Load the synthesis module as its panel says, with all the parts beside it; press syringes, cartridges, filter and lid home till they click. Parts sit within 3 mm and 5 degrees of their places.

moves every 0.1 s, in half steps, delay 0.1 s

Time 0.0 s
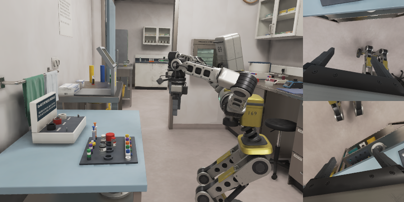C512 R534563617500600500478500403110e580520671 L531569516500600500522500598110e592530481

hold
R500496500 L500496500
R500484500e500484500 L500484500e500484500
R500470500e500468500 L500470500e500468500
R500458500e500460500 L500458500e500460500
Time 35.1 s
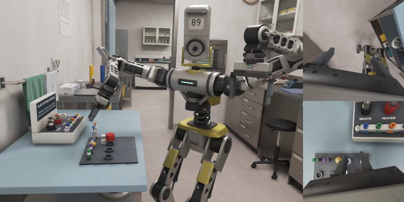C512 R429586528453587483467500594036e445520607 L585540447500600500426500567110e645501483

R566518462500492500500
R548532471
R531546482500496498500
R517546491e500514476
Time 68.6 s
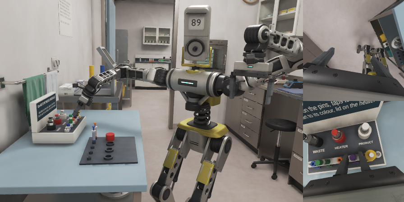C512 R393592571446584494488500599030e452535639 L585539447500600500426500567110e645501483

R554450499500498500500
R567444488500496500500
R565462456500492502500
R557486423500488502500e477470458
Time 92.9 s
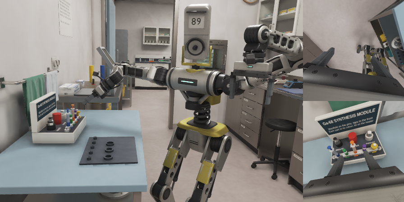C512 R413571561420560494492500600060e451531636 L585540447500600500426500567110e645500483

R532520502499502514500
R512526501
R502520500
hold
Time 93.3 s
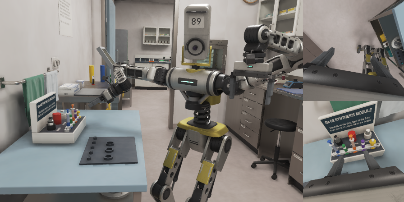C512 R419575561415553494493500600060e450532634 L585540447500600500426500567110e645500483

hold
hold
hold
hold
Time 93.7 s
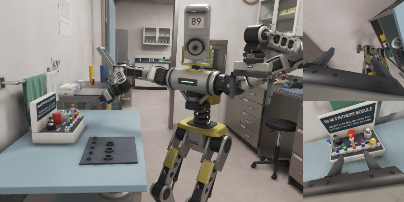C512 R419575561416553494493500600060e449532633 L585540447500600500426500567110e645500483

hold
hold
hold
hold
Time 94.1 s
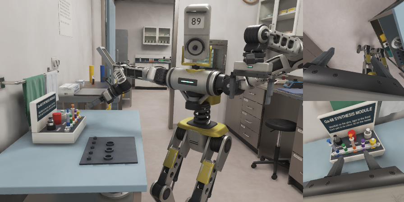C512 R419575561416553494493500600060e449532633 L585540447500600500426500567110e645500483

done
